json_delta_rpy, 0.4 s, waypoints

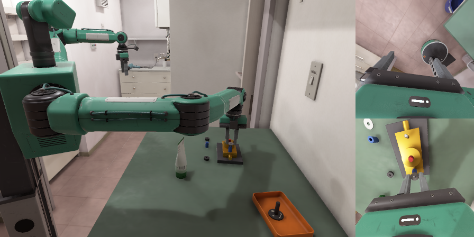R 739 -209 1098, -1 -1 -100, 86 -51 0, 23. L 418 525 1319, 0 0 -100, 0 -100 0, 110. Base. Camera 189 -931 1546, 35 86 -36, 92 -38 -1

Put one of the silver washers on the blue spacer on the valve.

{"right": {"position": {"x": -0.5, "y": -0.2, "z": -10.5}, "rotation": {"roll": 0.0, "pitch": -0.1, "yaw": 0.0}, "grip": 0.18}, "left": {"position": {"x": -0.1, "y": 0.1, "z": 0.0}, "rotation": {"roll": 0.1, "pitch": -0.1, "yaw": 0.0}}}
